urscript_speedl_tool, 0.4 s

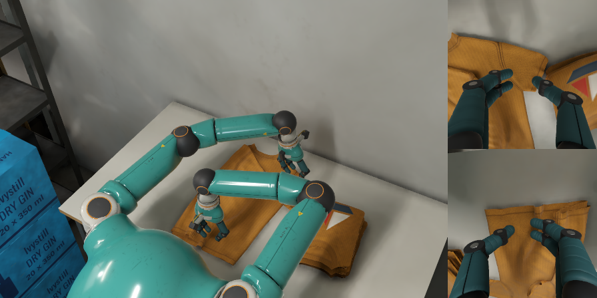R -96 1254 924, 1 100 -1, -83 1 55, 25, tips 0 -21 145, 12 21 145, -12 21 146. L 175 1221 1139, 20 98 7, 64 -7 -77, 31, tips 0 25 145, 12 -23 146, -12 -23 146. Camera 1327, -3 70 72, 100 5 0

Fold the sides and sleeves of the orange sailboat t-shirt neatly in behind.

speedl(in_tool([0.000, -0.071, 0.004, -0.01, 0.00, 0.07]), a=5) # right
rq_move(190) # right
set_thumb([0.000, 0.000, 0.000]) # right
set_index([0.000, 0.000, 0.000]) # right
set_middle([0.000, 0.000, 0.000]) # right
speedl(in_tool([0.039, 0.046, 0.018, 0.04, 0.07, -0.06]), a=5) # left
rq_move(192) # left
set_thumb([0.000, 0.000, 0.000]) # left
set_index([0.000, 0.000, 0.000]) # left
set_middle([0.000, 0.000, 0.000]) # left
